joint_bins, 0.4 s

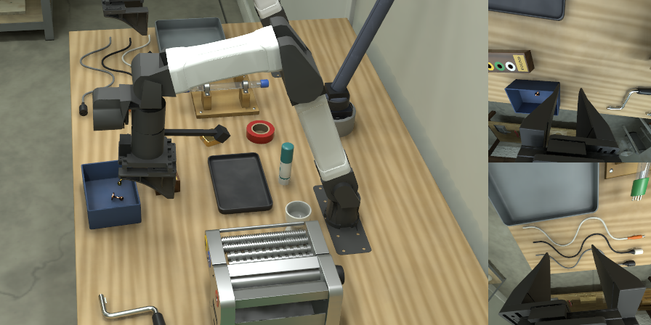R joints 2 24 76 79 91 -1, 401 -293 118, 3 -2 -100, -5 100 -2, 75. L joints 1 22 80 75 88 -4, 398 292 112, 5 -3 -100, 8 100 -2, 35. Camera 509 1409 1110, -17 -75 -64, -98 18 5

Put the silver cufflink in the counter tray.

128 128 128 128 128 128 255 149 165 86 146 136 49 44
